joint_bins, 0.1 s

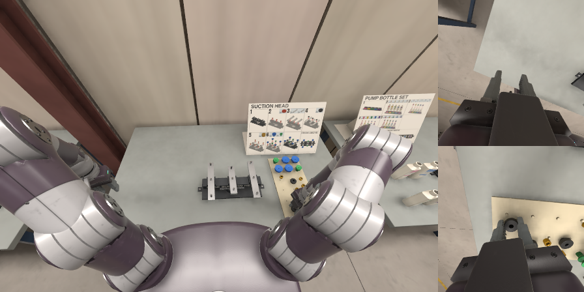R joints 45 16 51 110 0 3 -151, 238 -368 26, 0 0 -100, 96 27 0, 28. L joints 43 15 11 118 0 35 -26, 297 413 189, -1 0 -100, 30 -96 0, 40. Torso joints 763. Base. Camera 17 -4 783, 63 -3 -78, -5 -100 0

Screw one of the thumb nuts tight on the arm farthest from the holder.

128 123 126 132 128 131 128 50 128 128 128 128 128 128 128 109 128 128 128 128
